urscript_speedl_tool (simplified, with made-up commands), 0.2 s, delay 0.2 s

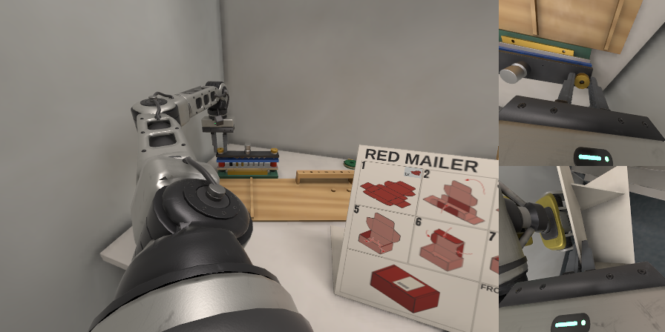R 225 231 -140, -54 82 20, 83 49 25, 3. L -112 289 663, 0 100 0, -100 0 3, 26. Base. Head 74 29. Camera 406, 0 48 88, 100 0 0

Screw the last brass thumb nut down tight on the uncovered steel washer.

right: speedl(in_tool([0.000, 0.000, 0.000, 0.00, 0.00, 0.00]), a=5)
right: rq_move(255)
left: speedl(in_tool([0.000, 0.000, 0.000, 0.00, 0.00, 0.02]), a=5)
left: rq_move(159)
set_base([0.000, 0.000, 0.00])
set_head([0.00, 0.00])
